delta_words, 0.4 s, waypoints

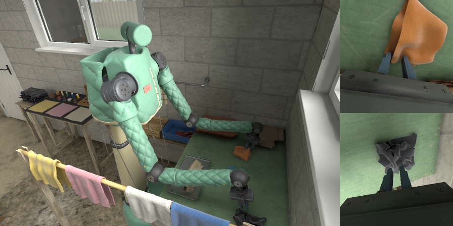R 338 1036 672, 21 97 -13, 90 -24 -37, 18. L 562 1143 1248, -13 99 5, -91 -14 39, 28. Base. Camera 1974, -3 53 85, 100 6 0

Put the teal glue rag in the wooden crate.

R right 0 L right 0 tipaway 0 open 7 B500500500
